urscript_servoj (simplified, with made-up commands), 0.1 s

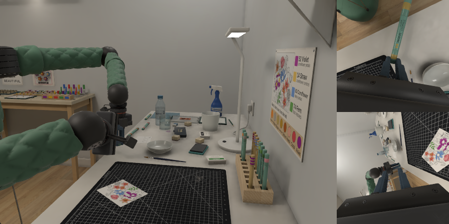R joints 57 48 -62 112 119 -45 38, 710 -37 214, -2 94 -35, 1 -35 -94, 28. L joints 97 61 -114 127 83 -73 32, 590 267 76, -1 -3 -100, 57 82 -3, 15. Torso joints 612. Base. Camera 997 -750 457, -18 96 -22, 98 19 0
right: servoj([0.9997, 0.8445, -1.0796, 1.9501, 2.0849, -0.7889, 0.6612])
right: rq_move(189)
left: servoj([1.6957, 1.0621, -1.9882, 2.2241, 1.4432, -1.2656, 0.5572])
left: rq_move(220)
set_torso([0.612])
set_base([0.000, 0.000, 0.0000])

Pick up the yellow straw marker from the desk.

left: servoj([1.6759, 1.0580, -1.9411, 2.2012, 1.4814, -1.2337, 0.8015])
left: rq_move(255)
set_base([0.000, 0.000, 0.0004])
